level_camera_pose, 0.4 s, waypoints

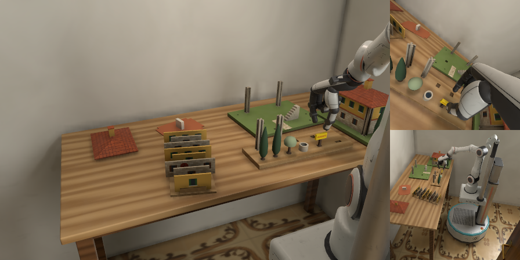R 431 507 1022, 0 100 1, -35 -1 94, 21, tips 21 37 177, 21 96 178, 9 62 106, -14 57 94, -30 55 85. Base. Camera 621, -1 46 89, 100 3 0
R608627506500600501465499594021t500500500i500500500m500500500r500500500l500500500 B500500500

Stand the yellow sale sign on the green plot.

R609629505500600501465499594018t500503500i500499500
